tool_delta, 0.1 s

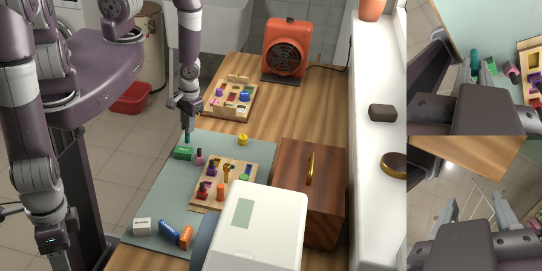R -269 660 487, 0 100 0, 30 0 -95, 60. L -43 776 1095, -4 100 0, 68 3 -74, 16. Base. Camera 1722, 1 60 80, 100 -1 0

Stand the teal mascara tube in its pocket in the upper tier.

L503531475504498511485 B500500500
